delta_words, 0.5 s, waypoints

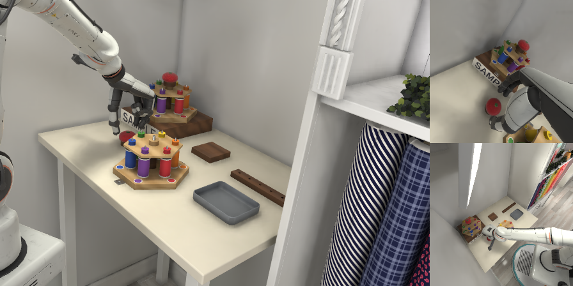R -213 519 1230, 0 100 0, 59 0 80, 71, tips 22 20 177, 33 113 178, 9 112 178, -14 57 94, -30 56 85. Camera 587, 5 41 91, 99 -12 0

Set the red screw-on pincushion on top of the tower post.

R left 1 down 29 away 1 tipaway 0 close 17t500508500i500490500m500490500r500500500l500500500
